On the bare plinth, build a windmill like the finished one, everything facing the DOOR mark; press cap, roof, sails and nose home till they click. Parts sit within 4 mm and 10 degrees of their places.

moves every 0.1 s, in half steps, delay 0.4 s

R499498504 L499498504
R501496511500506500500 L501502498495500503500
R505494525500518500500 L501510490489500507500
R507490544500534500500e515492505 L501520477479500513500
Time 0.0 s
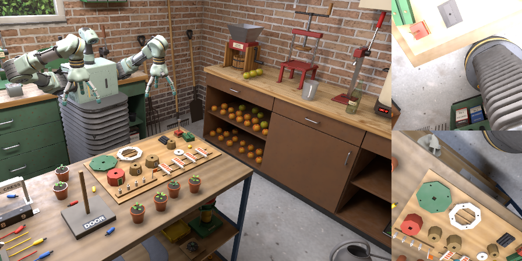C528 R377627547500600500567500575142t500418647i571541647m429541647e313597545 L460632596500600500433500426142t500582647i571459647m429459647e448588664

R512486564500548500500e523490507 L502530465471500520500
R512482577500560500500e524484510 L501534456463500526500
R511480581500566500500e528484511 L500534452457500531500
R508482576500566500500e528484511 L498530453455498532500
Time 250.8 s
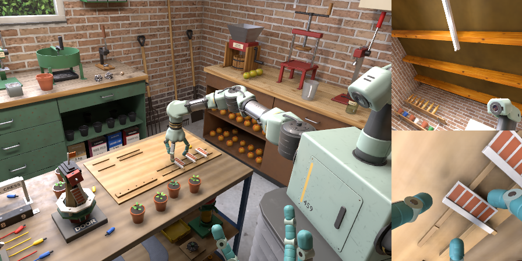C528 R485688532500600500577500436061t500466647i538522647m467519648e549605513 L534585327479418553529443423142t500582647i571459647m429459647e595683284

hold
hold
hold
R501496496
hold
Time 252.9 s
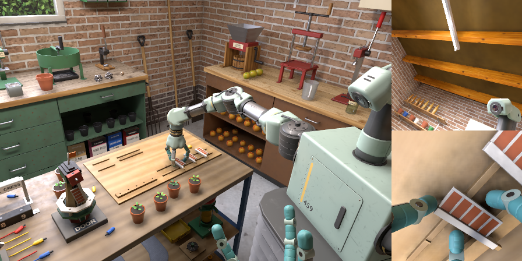C528 R486696530501600500577500436053t500468647i537522647m475514647e547607512 L534585327480418553529443423142t500582647i571459647m429459647e595683284

Ri495497500m504498500
Ri495497500m504498500
Rm505497499
Ri497499500m505497499
Ri496498499m506497498
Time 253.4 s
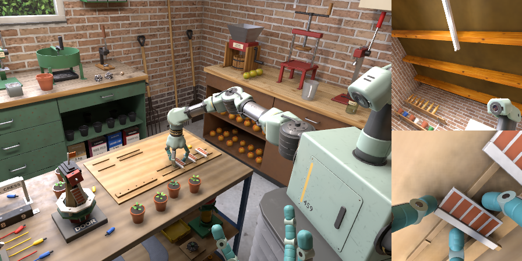C528 R486696530501600500576500436047t500468647i533519647m478512648e547607512 L534585327479418553529443423142t500582647i571459647m429459647e595683284

Ri494498498m506498498
Ri492497498m507498498
Rt500501500i492498498m508499497
hold
Rt500502500i492499498m509500497
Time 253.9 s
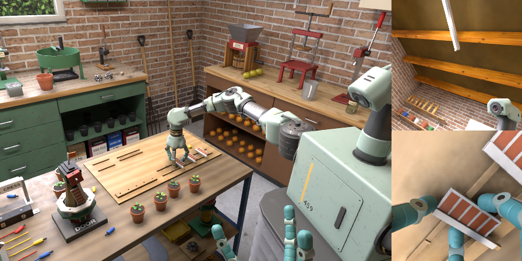C528 R486696530501600500576500436042t500468647i530516647m482510647e547607512 L534585327480418553529443423142t500582647i571459647m429459647e595683284

R503494497
R502478494
R498460485503498503500
R491442460512498510500
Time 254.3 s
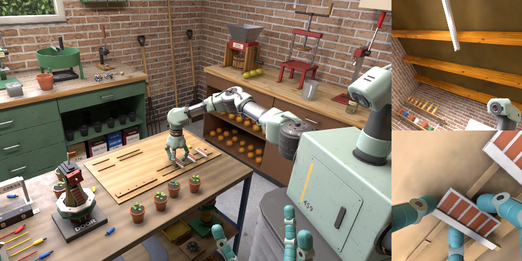C528 R486696530501600500576500436041t500467647i529516647m482509647e547607512 L534585327480418553529443423142t500582647i571459647m429459647e595683284

R482432428520496517500
R474422400526496523500
R469414384532494526500
R464412378533494529500
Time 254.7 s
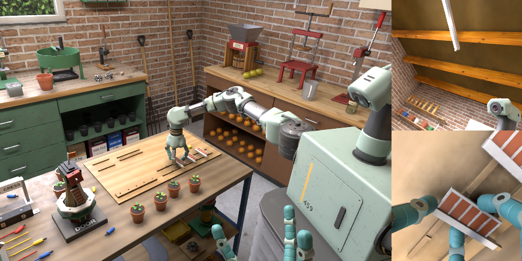C528 R486693529500600501577501436041t500468647i529517647m483510647e551605514 L534585327479418553529443423142t500582647i571459647m429459647e595683284

R463412376535494530500
R460414377535494530500
R458414376535494530500
R456416378535496530500e408494459 Le498500501
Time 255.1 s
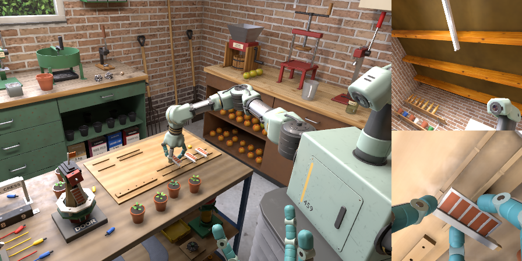C528 R481680513487598517577521440041t500468647i529517647m483510647e555603515 L534585327480418553530443423142t500582647i571459647m429459647e595683284

R452416377535496530500
R450418378537496530500
R447420379537494530500
R445422381539494529500
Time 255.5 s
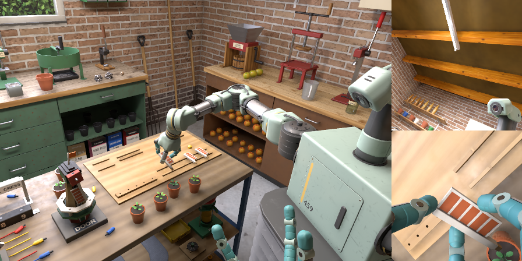C528 R473666493470588536574545450041t500468647i529517647m483510647e546603512 L534585327480418553529443423142t500582647i571459647m429459647e595683284

R440422381539494529500
R436424382539496529500e379454369
R431428383539496531500e391438358
R426430385539496531500e405430347
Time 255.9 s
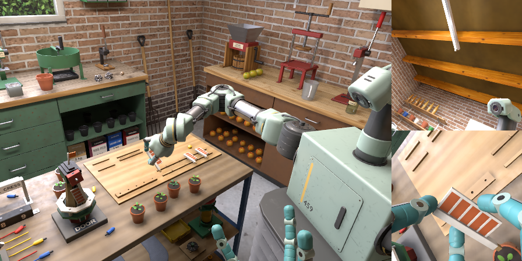C528 R463652473455572552565567464041t500468647i529517647m483510647e525600499 L534585327480418553529443423142t500582647i571459647m429459647e595683284

R421430388539496531500
R416434393539496529500e434452340
R413438396537496528500e447472344
R411442402535496528500e458500357
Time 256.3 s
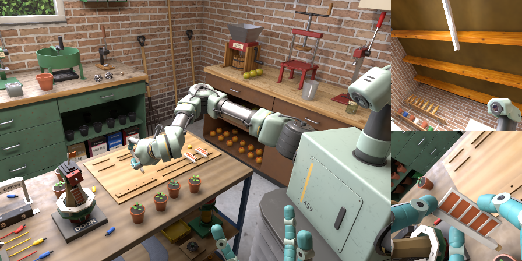C528 R451639454443550565554583483041t500468647i529517647m483510647e506591477 L534585327479418553529443423142t500582647i571459647m429459647e595683284

R413448408534496527500
R421458423530498524500
R432468442524498518500
R449480470515498511500
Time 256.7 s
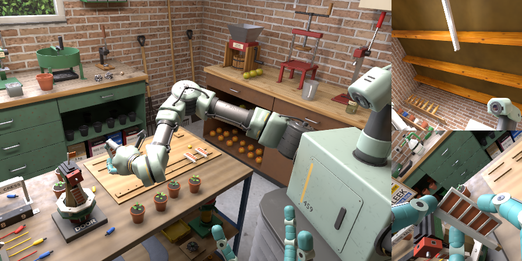C528 R435628436435524572539592505041t500468647i529517647m483510647e495584450 L534585327479417553529444423142t500582647i571459647m429459647e595683284

R464488495508498507500e495534484
R481496509e499524504
R495498511
R502498507500498500500
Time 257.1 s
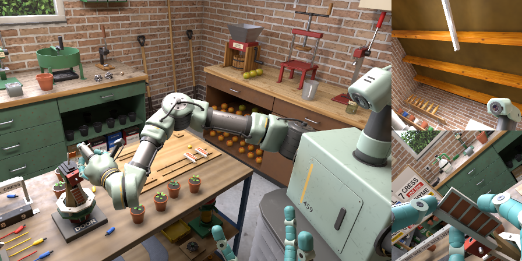C528 R421620423433503574527594521041t500468647i529517647m483510647e492590435 L534585326479417553529444423142t500582647i571459647m429459647e595683284

hold
hold
R492502500499500502500
R480508498499500504500
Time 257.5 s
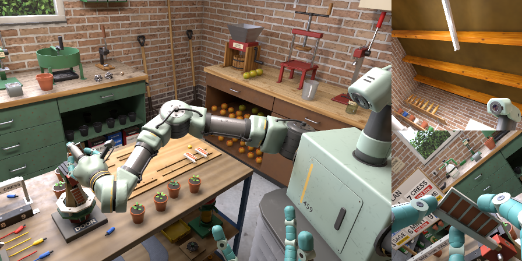C528 R417620423432500574525594523041t500468647i529517647m483510647e492593436 L534585327480418553529443423142t500582647i571459647m429459647e595683284

R466512500497500503500
R463512503497500503500
R469508512
R481506515
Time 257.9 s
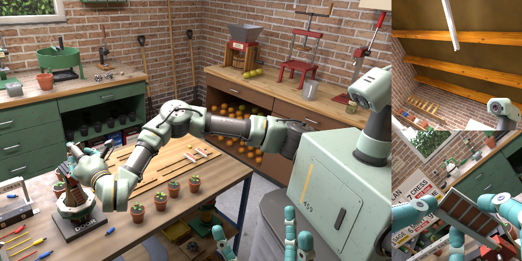C528 R416620423432500573525594523041t500468647i529517647m483510647e491594435 L534585327480418553529443423142t500582647i571459647m429459647e595683284

hold
hold
R503498503
hold
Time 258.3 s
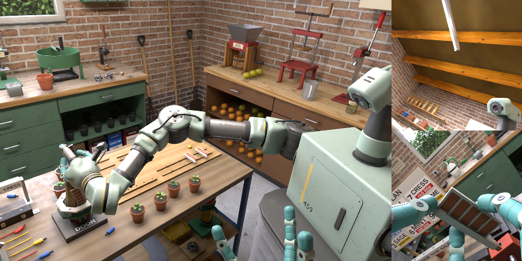C528 R410622424432500574523595522041t500468647i529517647m483510647e491596432 L534585326479418553529443423142t500582647i571459647m429459647e595683284

hold
hold
hold
hold
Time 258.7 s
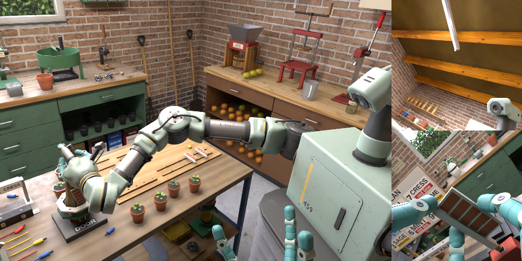C528 R409623425432500573523595522041t500468647i529517647m483510647e491596433 L534585327480418553529443423142t500582647i571459647m429459647e595683284

R505496504
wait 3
R504498501
R504502501499500502500
R504506501
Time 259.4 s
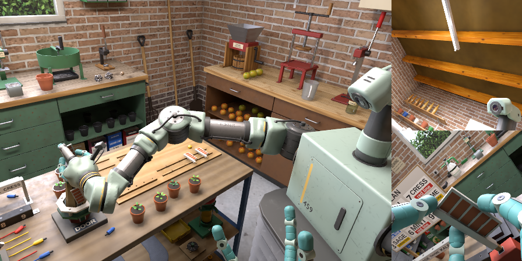C528 R409623426432500573523595522041t500468647i529517647m483510647e491596433 L534585327480418553529443423142t500582647i571459647m429459647e595683284

R504508501
R504508501
R506508502
R506508502
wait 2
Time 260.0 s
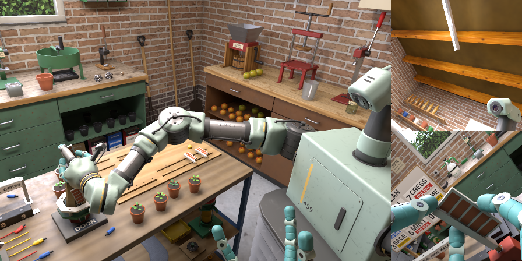C528 R409624426432499573522595522041t500468647i529517647m483510647e491597433 L534585327480418553529443423142t500582647i571459647m429459647e595683284

R504498501
hold
hold
R506506502t500499499
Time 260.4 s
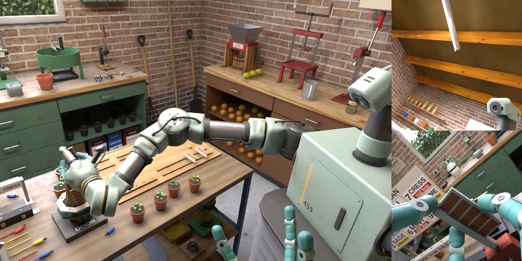C528 R409626426432499573522595522041t500468647i529517647m483510647e491598433 L534585327480418553529443423142t500582647i571459647m429459647e595683284

R507516504
R509524505
R508528507t500501500
R506528506t500505500i492500498m508503498
R505526506t500511499
hold
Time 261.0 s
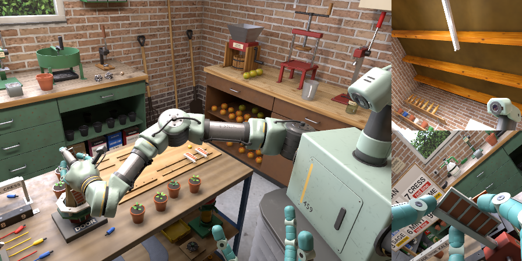C528 R410627426432499573522595522042t500466646i529515647m483508647e491599433 L534585327480417553530444423142t500582647i571459647m429459647e595683284

R505520506t500512498
Rt500520495
Rt500527491
Rt500531490
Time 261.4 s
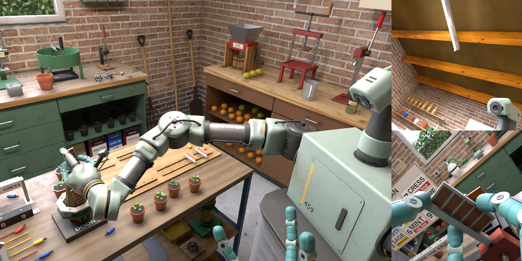C528 R410629426432497573521595523046t500459648i529515646m483508647e491601433 L535585326480417553530444423142t500582647i571459647m429459647e595683284

Rt500531489
Rt500531488
Rt500523492i494499499m506500498
R502512507t500507498i498499499m502500499
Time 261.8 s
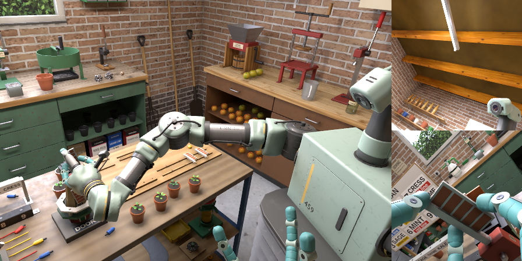C528 R411629426432497573520595523045t500461648i529516646m483509647e491601433 L534585326480417553530444423142t500582647i571459647m429459647e595683284

R500502506t500498500i501500500m499500500
R500488506t500498500i502501500m498501500
R504474507498500499500t500498500i503502500m497502500
R520470517491500510500t500497500i504502500m497503500e502480521
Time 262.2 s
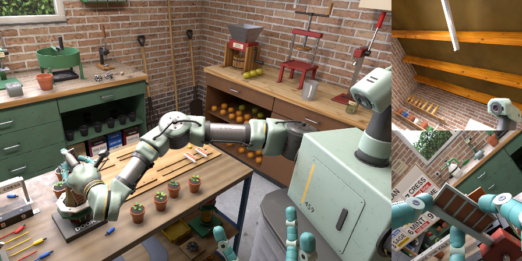C528 R411628426432497573521595523046t500462647i530517647m482511647e491601433 L534585326480417553530444423142t500582647i571459647m429459647e595683284

R535476528481500521500t500494499i507504500m486508499
R548492540462502541500t500498499i504502500m484509499
R554510548447502557500t500502499i501501500
R554526550435502570500t500503500m494504500
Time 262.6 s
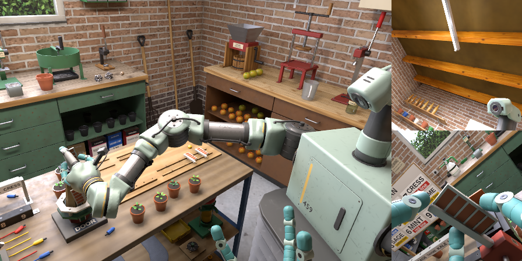C528 R411626427432499573521596521053t500458647i533519647m479512647e491598435 L534585327479418553529443423142t500582647i571459647m429459647e595683284

R550536547431500575500e512552562
R548546542430500577500e515558555
R543554536430500577500e514564542
R537560530430502577500e515570532
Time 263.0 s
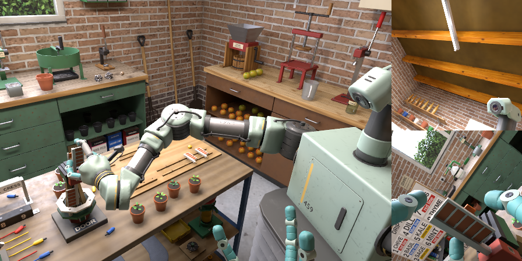C528 R419627434433499574492600494067t500457646i536521647m464520647e493601447 L534585327480418553529443423142t500582647i571459647m429459647e595683284

R528562523432502573500
R521560515440502565500
R514552509450500554500
R510538503462500541500
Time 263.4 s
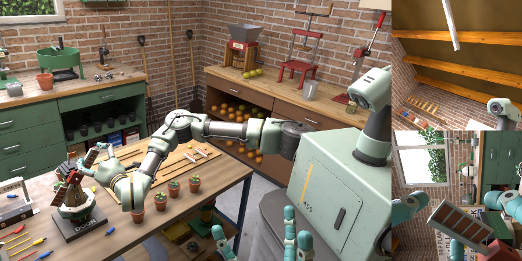C528 R426636441433499574451576457067t500458647i536521647m464521647e495611456 L534585327480418553529443423142t500582647i571459647m429459647e595683284

R506526500474500530500
R504512499485500516500
hold
R504498499
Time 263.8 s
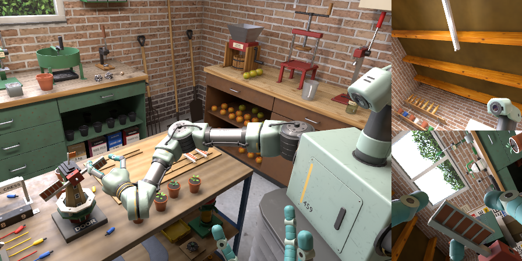C528 R428646443434499575431539439067t500458647i536521647m464521647e498622457 L534585327479418553529443423142t500582647i571459647m429459647e595683284

hold
hold
R511496493
R517498480
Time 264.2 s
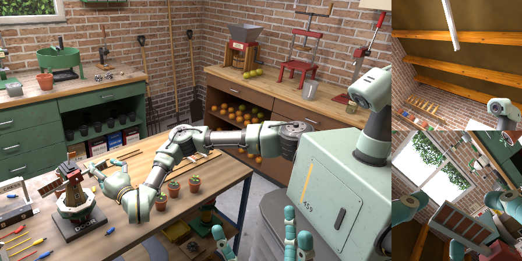C528 R428648443434500575428529437067t500458647i536521647m464521647e498624457 L534585327480418553529443423142t500582647i571459647m429459647e595683284

R523498467500498500500e516560490
R531500474e533600493
R552506489497502495500e555630504
R574512506495504490500e572638505
R596522527491504481500e590638515
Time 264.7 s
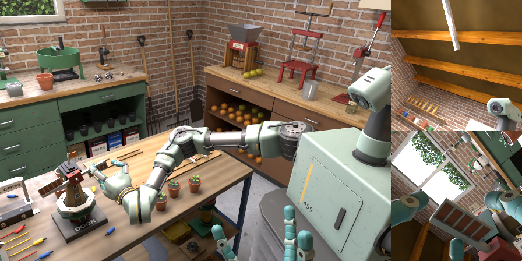C528 R430648440433500575429530437067t500458647i536521647m464521647e499627457 L534585327480418553529443423142t500582647i571459647m429459647e595683284

R614532552488502471500e607630527
R621538577486500464500e616612544
R622540592483496459500e619590555
R615538602482490455500e619566568
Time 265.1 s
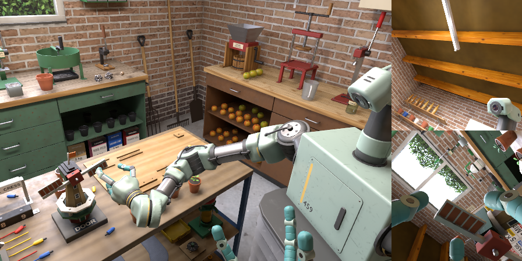C528 R440651439434507575430532436067t500458647i536521647m464521647e510650458 L534585327480418553529443423142t500582647i571459647m429459647e595683284

R605538609482484450500e621546575
R591536618484476449500e618516593
R578532620484472449500e609474621
R564526620486468450500e597418655
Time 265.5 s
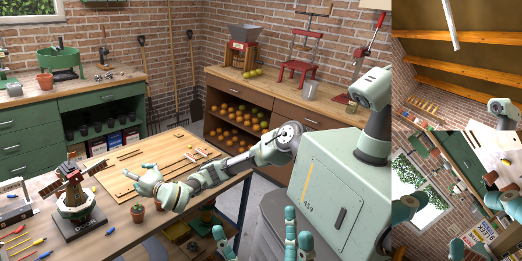C528 R460658453437529572440540431067t500458647i536521647m464521647e531667467 L534585327480418553529443423142t500582647i571459647m429459647e595683284

R553522614487466452500e589370667
R542520609489464455500e590354651
R533518602488462457500e592378610
R528516601488462457500e588422567
